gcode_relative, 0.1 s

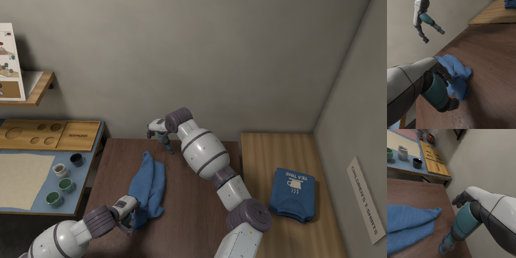R 905 -165 167, 0 0 -100, 76 65 1, 119, tips 22 -12 152, 30 129 154, 6 129 154. L 592 -33 88, 1 0 -100, -94 34 -1, 48, tips 22 -24 153, 29 -92 155, 5 -93 154. Base. Camera 55 -253 1218, 66 -5 -75, -10 -100 -2

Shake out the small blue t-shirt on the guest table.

T1 G91 G1 X3.6 Y8.3 Z-4.6 A0.1 B0.0 C1.1 S105.7
T1 M100 (thumb) 0.1 3.1 0.3
T1 M100 (index) 0.0 -3.3 -0.1
T1 M100 (middle) 0.0 -3.5 0.0
T2 G91 G1 X-0.8 Y0.6 Z-0.9 A0.0 B0.0 C0.0 S40.2
T2 M100 (middle) 0.1 1.2 0.0
